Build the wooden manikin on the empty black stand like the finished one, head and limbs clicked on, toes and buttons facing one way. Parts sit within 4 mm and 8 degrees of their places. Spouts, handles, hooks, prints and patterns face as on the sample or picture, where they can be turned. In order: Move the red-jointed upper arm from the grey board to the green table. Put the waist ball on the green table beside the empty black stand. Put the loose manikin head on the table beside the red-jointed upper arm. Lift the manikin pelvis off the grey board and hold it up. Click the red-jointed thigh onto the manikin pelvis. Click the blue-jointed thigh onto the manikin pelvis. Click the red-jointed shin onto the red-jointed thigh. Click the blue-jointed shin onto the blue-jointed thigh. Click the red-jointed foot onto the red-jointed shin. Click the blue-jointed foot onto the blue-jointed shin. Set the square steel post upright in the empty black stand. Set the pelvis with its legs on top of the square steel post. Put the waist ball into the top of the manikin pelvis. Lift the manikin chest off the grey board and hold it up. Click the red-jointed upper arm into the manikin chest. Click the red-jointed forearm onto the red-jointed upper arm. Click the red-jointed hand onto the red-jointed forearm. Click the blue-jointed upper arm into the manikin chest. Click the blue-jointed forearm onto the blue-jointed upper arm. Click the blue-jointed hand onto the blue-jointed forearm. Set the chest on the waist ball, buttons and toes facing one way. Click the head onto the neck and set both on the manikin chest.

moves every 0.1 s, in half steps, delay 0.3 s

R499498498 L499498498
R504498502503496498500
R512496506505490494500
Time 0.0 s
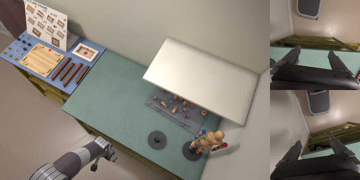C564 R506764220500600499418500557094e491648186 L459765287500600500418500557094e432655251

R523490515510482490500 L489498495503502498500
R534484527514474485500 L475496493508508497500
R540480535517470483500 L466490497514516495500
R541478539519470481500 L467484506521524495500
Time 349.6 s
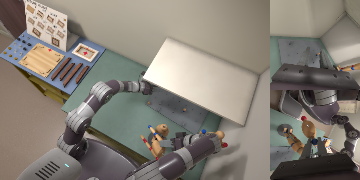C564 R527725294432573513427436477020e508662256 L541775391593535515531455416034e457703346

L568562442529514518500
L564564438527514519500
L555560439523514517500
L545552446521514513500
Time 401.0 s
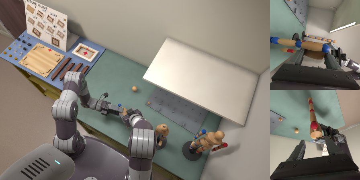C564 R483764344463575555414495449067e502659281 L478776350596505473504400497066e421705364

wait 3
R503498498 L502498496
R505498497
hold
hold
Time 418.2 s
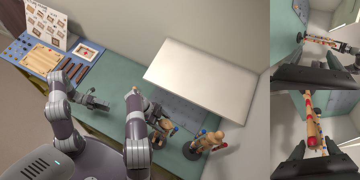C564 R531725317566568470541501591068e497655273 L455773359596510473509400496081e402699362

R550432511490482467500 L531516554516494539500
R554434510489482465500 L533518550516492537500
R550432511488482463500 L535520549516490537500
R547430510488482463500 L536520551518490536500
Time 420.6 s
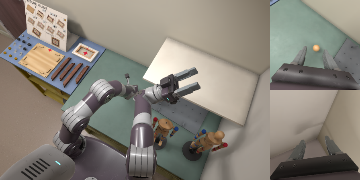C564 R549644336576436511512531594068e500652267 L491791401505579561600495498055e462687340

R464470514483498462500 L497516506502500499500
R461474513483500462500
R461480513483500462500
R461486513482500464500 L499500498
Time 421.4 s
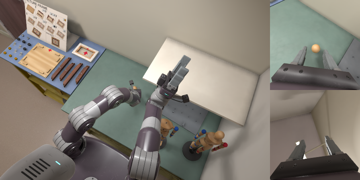C564 R537632343535412532531543585068e502652264 L494803403499573568600500501055e469700341

R460514511481500463500
R461518513482500464500
R463522512482500464500
R464526509482500464500
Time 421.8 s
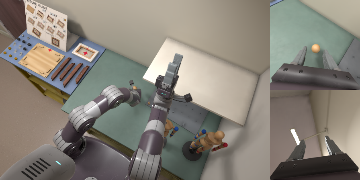C564 R529632346511411544542545579068e503651263 L493803403499573568600500501055e469700341

R465532507481500463500
R467538507479500464500e504494495
R469542506479498464500
R471546505480498465500
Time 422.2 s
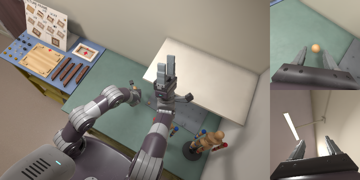C564 R521637349489418556554543573068e503651261 L493803403499573568600500501055e469700341

R474552503480500465500
R477554500478500466500
R480558498477498465500
R484562496477498465500
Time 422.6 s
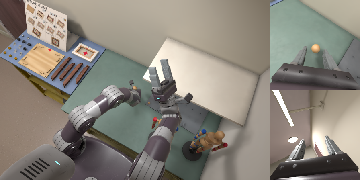C564 R515648351468434568564537567068e504651259 L494803403499573568600500501055e469700341

R487566494478498466500
R491568492477498467500
R493570488476500466500
R498570485476500466500
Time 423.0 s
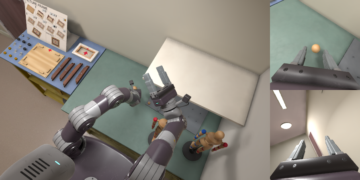C564 R512659350455452575571531563068e504651258 L493803403499573568600500501055e469700341

R502572480474500467500
R507572480473500469500
R510572478473500469500
R516574475473500469500
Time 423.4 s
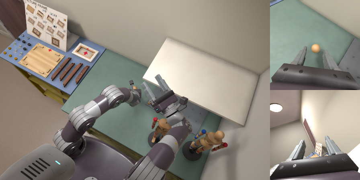C564 R511674348446477581578523559068e504651256 L494803403499573568600500501055e469700341

R521572472473500469500
R525570472471502470500
R531566470471504470500
R538562469471506470500
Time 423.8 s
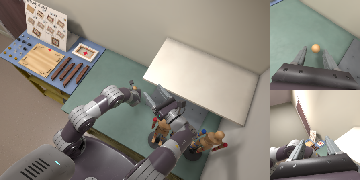C564 R513689343444505583582517555068e503650255 L494803403499573568600500501055e469700341

R543556471471510470500
R550548474472512472500
R549536481474516475500
R547522489479516480500
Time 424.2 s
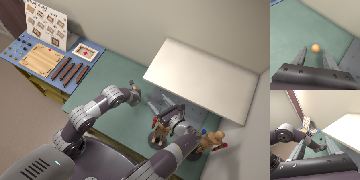C564 R520703337449532580586509550068e502650254 L494803403499573568600500501055e469700341

R535508496488514486500
R522500501493510492500
R508498502
R501498502499502498500
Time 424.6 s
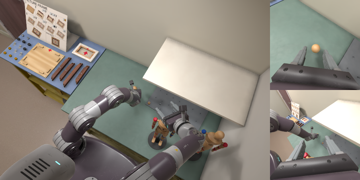C564 R530712333465554576591502541068e501650252 L494803403499573568600500501055e469700341

hold
hold
hold
hold
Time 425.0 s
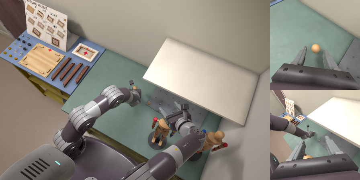C564 R534712334470557576593500537068e501650252 L494803403499573568600500501055e469700341

R496498498
R495498499 L497498499
hold
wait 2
L503516512
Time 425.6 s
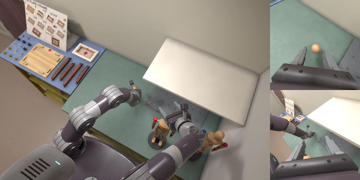C564 R533712334470557576593500537068e500650252 L493803403499573568600500501055e469700341

L505534525
L505542532
L503538533500500500500
L499530526
L499518519
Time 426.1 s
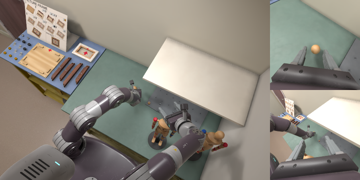C564 R533712334470557576593500537068e500650252 L494807406499573568600501501055e469704343

L499508510
hold
hold
L499498498
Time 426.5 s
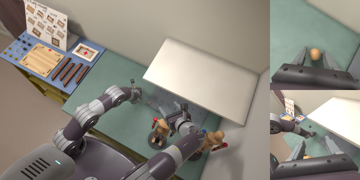C564 R533712334470557576593500537068e500650252 L495813411498573568600501501055e470712347

L499498498500500500460
L499498498500500500460
L497498499500500500460
L497498499500500500490
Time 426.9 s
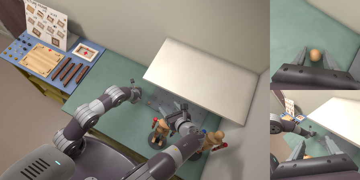C564 R533712334470557576593500537068e500650252 L495814412498573568600501501044e470712347

L497496499500500500490
L499486498502500499490
L499472498
L499462498500500500500
L499460498
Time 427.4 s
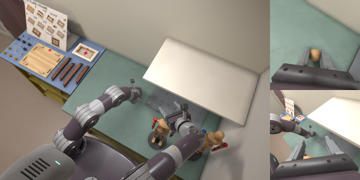C564 R533712334470557576593500537068e500650252 L494814412498573568600501501036e470712347

L499466498
L499472498
L497484499
hold
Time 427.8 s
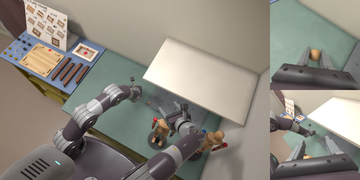C564 R533712334470557576593500537068e500650252 L495806412499573568600501501036e469707346

hold
hold
L510484490500502500500
L526472476500504500500
L547470450500508500500
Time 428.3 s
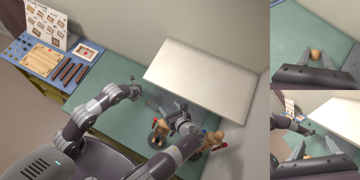C564 R533712334470557576593500537068e500650252 L495804412498573568600501501036e468704346

L564478426498514501500
L567488411498518501500
L563494404498522501500
L553500400500524500500
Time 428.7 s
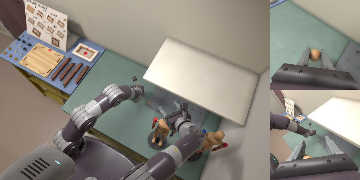C564 R533712334470557576593500537068e500650252 L502799405501573568600501497036e472699339

L545506398500526500500
L530512404497526499500
L515518418497524499500
L502520451497516499500
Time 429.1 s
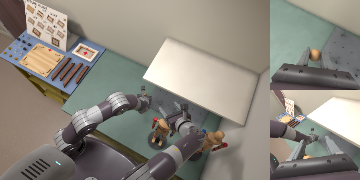C564 R533712334470557576593500537068e500650252 L513798387510573567599502484036e476697330

L495518482500508500500
L493512500
hold
hold
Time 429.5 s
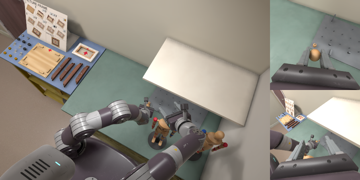C564 R533712334470557576593500537068e500650252 L518802371520574564595502468036e478697322

R496498498
hold
hold
hold
L504498516
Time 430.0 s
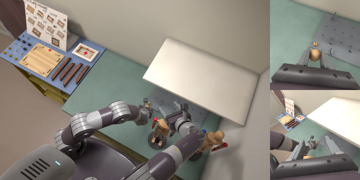C564 R533712334470557576593500537068e500650252 L517803371521574564594502467036e478698322

L511498535
L516500548
L516500553
L515498547
L510496533
